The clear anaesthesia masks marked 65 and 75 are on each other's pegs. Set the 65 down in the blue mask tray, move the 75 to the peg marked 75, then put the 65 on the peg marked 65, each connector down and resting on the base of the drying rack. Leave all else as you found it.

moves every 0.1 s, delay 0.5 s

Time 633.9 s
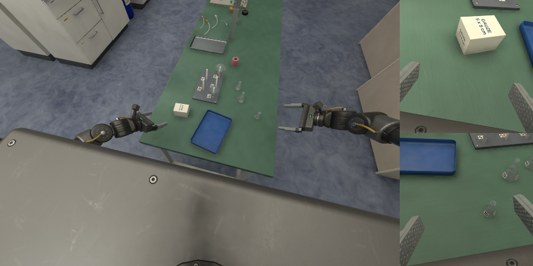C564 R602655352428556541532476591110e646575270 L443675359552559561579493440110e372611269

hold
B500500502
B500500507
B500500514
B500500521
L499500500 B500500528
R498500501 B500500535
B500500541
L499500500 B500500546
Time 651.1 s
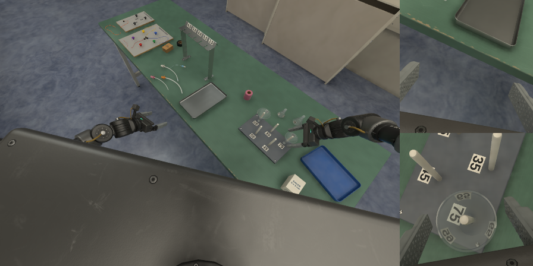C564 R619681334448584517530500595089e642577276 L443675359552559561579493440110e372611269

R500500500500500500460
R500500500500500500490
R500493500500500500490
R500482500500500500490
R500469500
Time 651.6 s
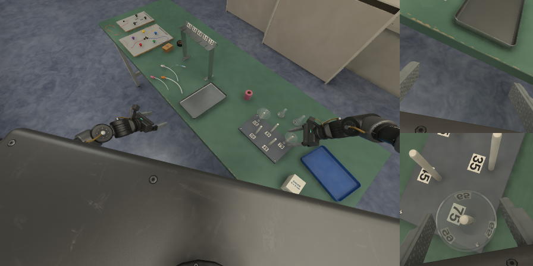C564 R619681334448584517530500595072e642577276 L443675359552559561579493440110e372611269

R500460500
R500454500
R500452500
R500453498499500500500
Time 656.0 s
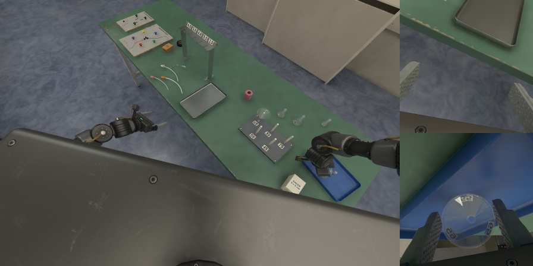C564 R661692295563577492512500599063e638584277 L443675359552559561579493440110e372611269

hold
R500498500
R498488500
R496476501
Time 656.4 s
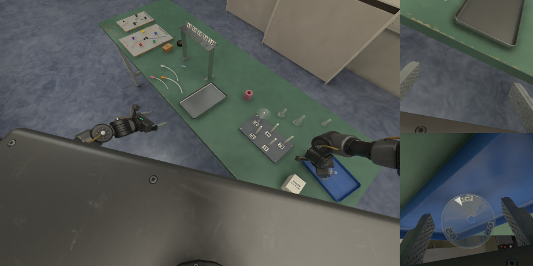C564 R661692295563577492512500599097e638584276 L443675359552559561579493440110e372611269

R492464504500500502500
R487458509500500505500
R478462521501501510500
R469471533502501514500
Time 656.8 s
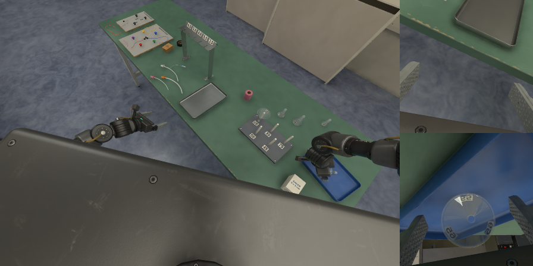C564 R661691295563577492512500599100e638583276 L443675359552560561579493440110e372611269

R464481540503501518500
R462487543503501520500
R462490543503501520500
R461491544503500520500
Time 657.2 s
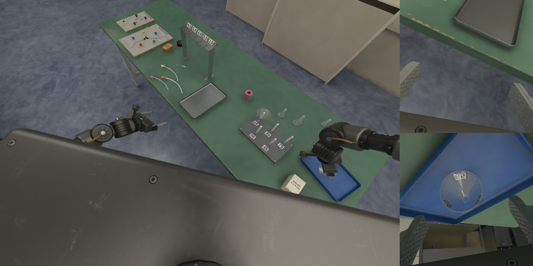C564 R657677298559580493512500599100e643575276 L443675359552559561579493440110e372611269

R461491543503501520500
R461490543504501520500
R461489544504501520500
R461490543504500520500
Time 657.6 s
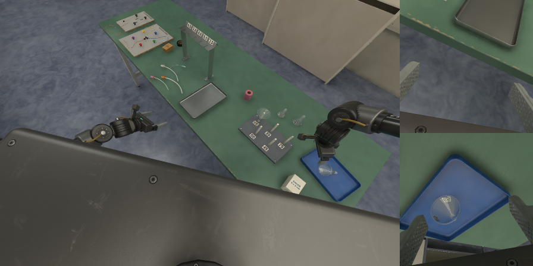C564 R642670313538592495514500599100e644567278 L443675359552559561579493440110e372611269

R461489544504500520500
R462489542503501520500
R461489543503501520500
R461490543504501520500
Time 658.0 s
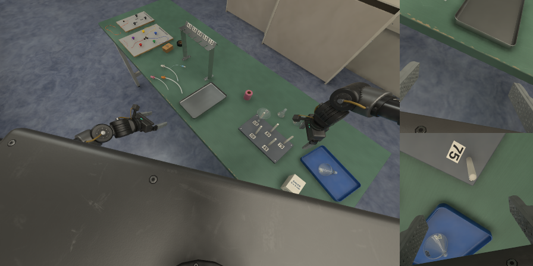C564 R626666330511599499515499599100e640565283 L443675359552559561579493440110e372611269

R462492542504501519500
R464495540504501519500
R468502534503500516500e462508526
R474508528502500513500e461508523
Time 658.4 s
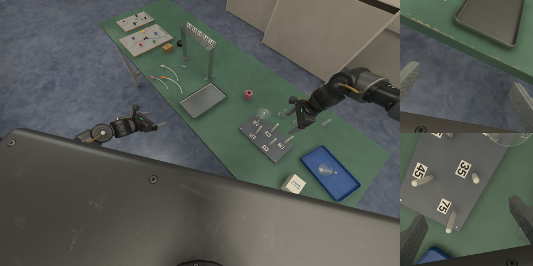C564 R610661347483599503516500599100e634566290 L443675359552560561579493440110e372611269

R483512518502500507500
R491514508501500503500
R497510501
R500504500
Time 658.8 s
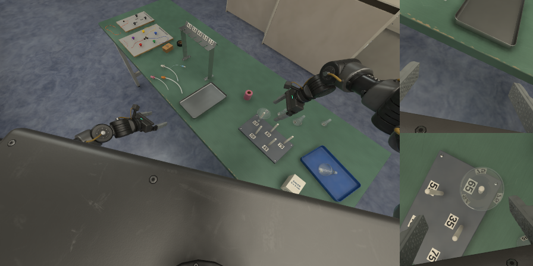C564 R595659364458590507517500599100e622569300 L443675359552560561579493440110e372611269

hold
hold
hold
R500511500e498504499
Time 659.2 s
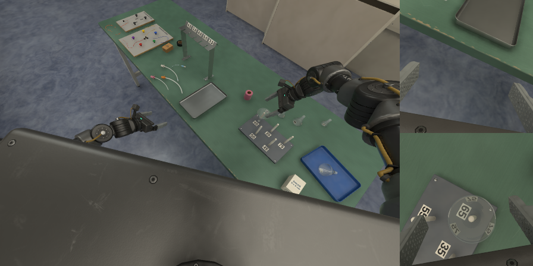C564 R589664370450586508517500599100e608574307 L443675359552560561579493440110e372611269

R501522500
R501529499
R501530501
R500527501
